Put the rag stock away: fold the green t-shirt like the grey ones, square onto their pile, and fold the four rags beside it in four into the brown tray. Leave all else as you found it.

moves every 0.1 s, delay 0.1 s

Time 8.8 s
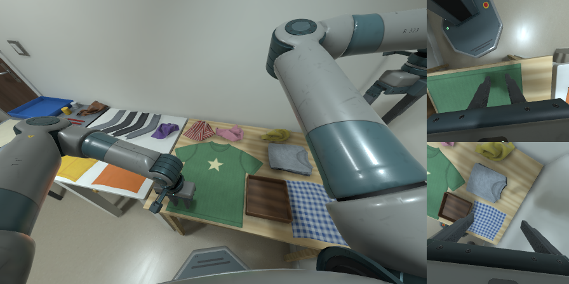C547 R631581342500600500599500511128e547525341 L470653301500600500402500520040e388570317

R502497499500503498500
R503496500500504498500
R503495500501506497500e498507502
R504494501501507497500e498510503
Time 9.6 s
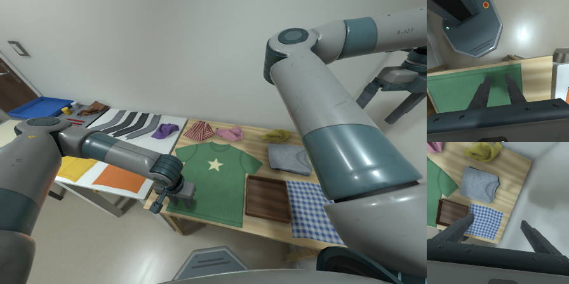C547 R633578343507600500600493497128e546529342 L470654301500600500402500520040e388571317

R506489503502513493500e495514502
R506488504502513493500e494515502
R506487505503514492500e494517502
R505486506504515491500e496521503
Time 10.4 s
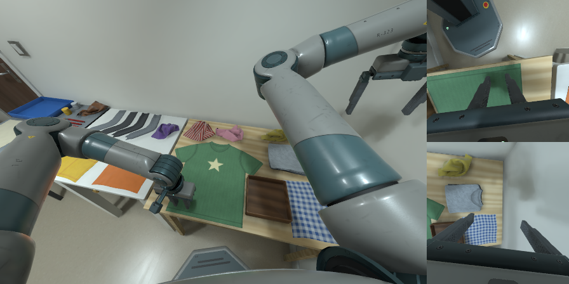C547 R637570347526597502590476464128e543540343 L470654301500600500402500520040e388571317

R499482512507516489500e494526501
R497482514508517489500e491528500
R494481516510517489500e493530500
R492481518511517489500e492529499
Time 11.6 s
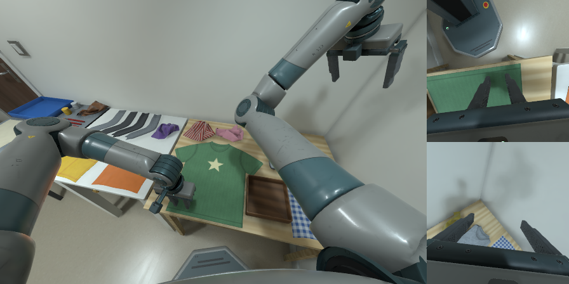C547 R624554368564576513544478413128e535569341 L470654301500600500402500520040e388571317

R456496530520509493500e488537488
R452500530520507493500e489537487
R447504530520506495500e488538485
R443509529521504496500e490538484
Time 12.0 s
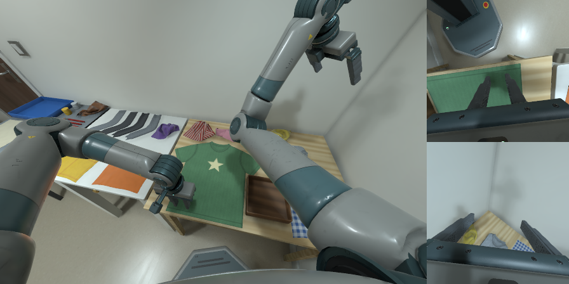C547 R609553379572565522533495406128e531581337 L470654301500600500402500520040e388571317

R437514529521502498500e490538482
R432520530521499500500e490539480
R424528532521496504500e491539479
R415538536519490508500e494539478
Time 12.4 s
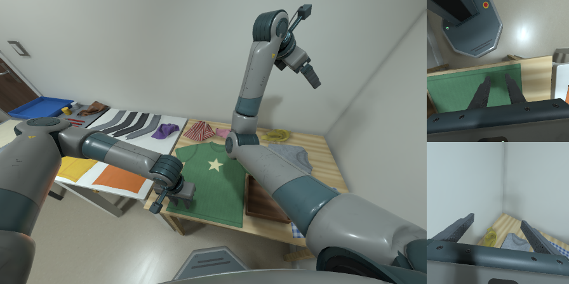C547 R587558390575556535531517406128e527595331 L470654301500600500402500520040e388571317

R412546538514484512500e498535480
R417550537508479515500e502529484
R426548533502476516500e505522489
R433544528498474516500e508516493
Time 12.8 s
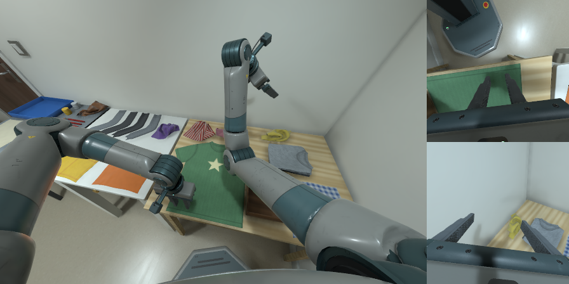C547 R558573403560558556543536417128e526607324 L470654301500600500402500520040e389571317

R437540522495473515500e509511496
R438535517494472514500e510509498
R437531511493471513500e511507500
R435526506492469510500e512504502
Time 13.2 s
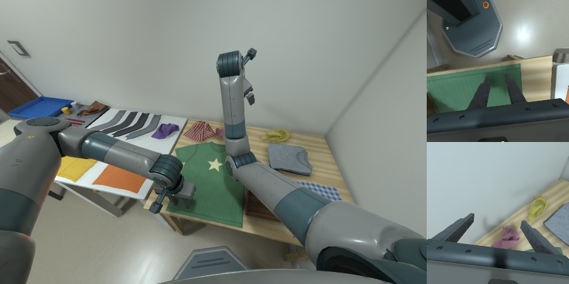C547 R535587410530568566560541431128e528612322 L470654301500600500402500520040e388571317

R431520500492466506500e513501504
R426515494492461500500e514496507 L501499499
R422510488492455492500e515491511
R420508483493449482500e516484515
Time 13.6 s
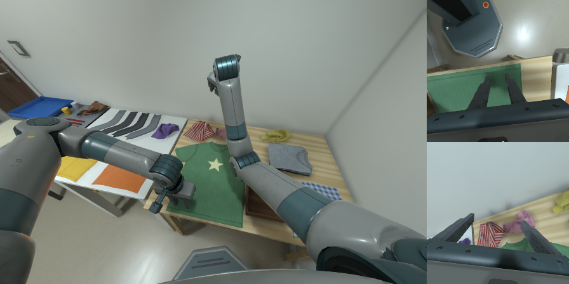C547 R511595411501576565581538455128e532613323 L470654301500600500402500520040e388571317

R425509479495445473500e516478519
R436513477497445467500e516474520
R450518476497448465500e516473520
R465524477496450464500e516472519
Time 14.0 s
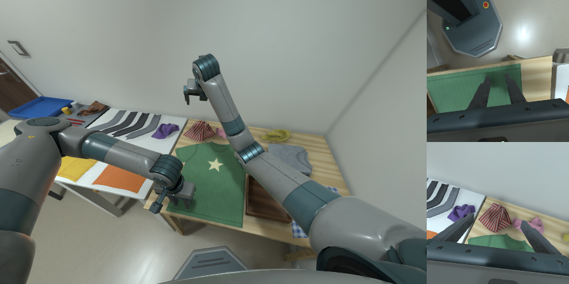C547 R486599404489582556599506511128e537607328 L470654301500600500402500520040e389571317

R478530478494453464500e517472518
R490534480492455465500e517471517
R502537482490458465500e517471516
R514538483487460466500e517471515
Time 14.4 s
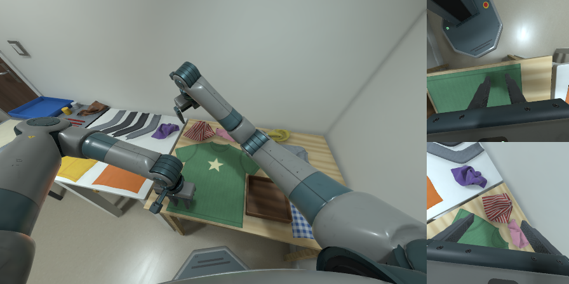C547 R478611397498589546574470561128e542598334 L470654301500600500402500520040e389571317

R525539485485463467500e517471514
R534538487483467468500e516471513
R542536489482470470500e517471512
R548533491481475473500e517474510
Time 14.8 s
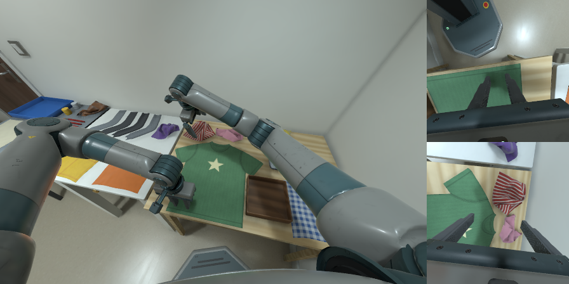C547 R486624392518593533527463589128e548589339 L470654301500600500402500520040e389571317

R551529493481480477500e517474509
R551526494482489482500e516473508
R545523495486500488500e512471508
R534520496492514496500e511472506
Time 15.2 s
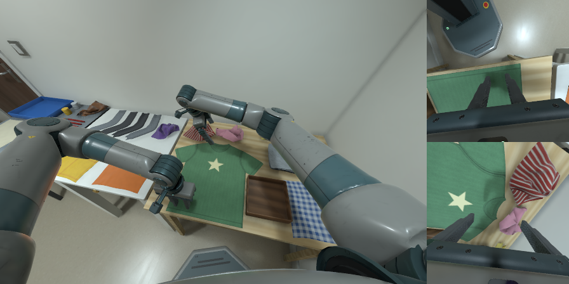C547 R503635390537591519498480598128e555580342 L470654301500600500402500520040e389571317

R518516498499524503500e505475505
R505511499504529508500e503480504
R496507500507530510500e501484503
R491505500507529510500e499487502
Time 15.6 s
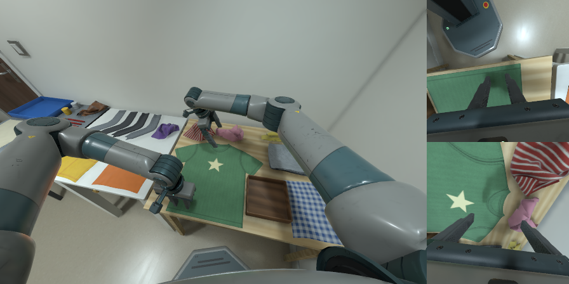C547 R508641389538592507524482595128e558571344 L470654301500600500402500520040e389571317

R489504500507529510500e499491501
R488503500507528509500e497491501
R487502500506528509500e496493501
R487501500506527509500e498492501
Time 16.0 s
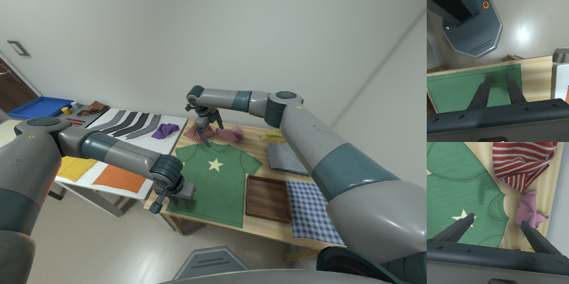C547 R505643390530595504557479580128e558567345 L470654301500600500402500520040e389571317

R487501501505526508500e497493500
R488500502505525508500e497491501
R489500502504525507500e497493500
R489499501504524507500e499494500
